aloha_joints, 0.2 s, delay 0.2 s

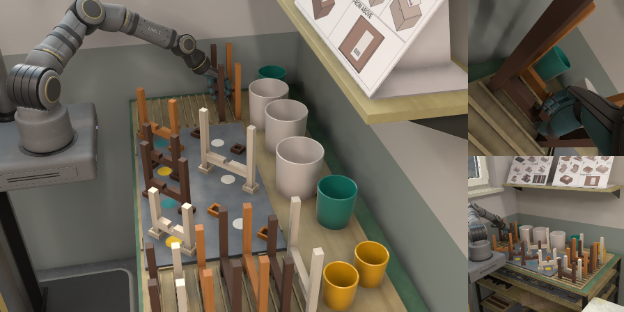R joints -63 64 -43 76 18 25 32, 564 277 69, 0 -10 -100, 100 -1 0, 15, tips 13 26 105, 20 54 105, 6 53 106. Torso joints 589. Base. Camera 319 -1204 929, 16 79 -59, 98 -20 -1
[-1.097, 1.117, -0.757, 1.335, 0.323, 0.430, 0.561, 0.19, 0.013, 0.026, 0.105, 0.020, 0.054, 0.105, 0.006, 0.053, 0.106, 0.589, 0.000, 0.000, 0.000]

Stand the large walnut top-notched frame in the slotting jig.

[-1.097, 1.116, -0.758, 1.335, 0.322, 0.430, 0.561, 0.00, 0.014, 0.036, 0.102, 0.020, 0.049, 0.105, 0.005, 0.047, 0.104, 0.589, 0.000, 0.000, 0.000]
